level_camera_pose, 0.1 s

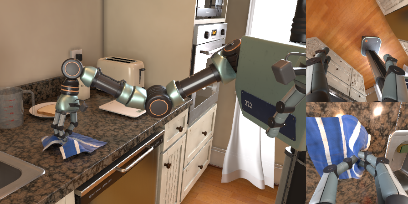R -282 441 904, -10 98 -19, -46 -22 -86, 0, tips 0 -7 143, 12 6 145, -12 6 145. L 230 184 369, 0 100 0, -28 0 96, 126, tips 0 75 145, 12 -74 147, -12 -74 147. Camera 1404, 2 32 95, 100 -5 0
R429610476490598481454478414000t500500500i500500500m500500500 L557546342500600500472500596126t500500500i500500500m500500500

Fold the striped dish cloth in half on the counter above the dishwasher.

R431609479483593469455464418000t500503499i500498499m500498499 L558546343500600500472500596126
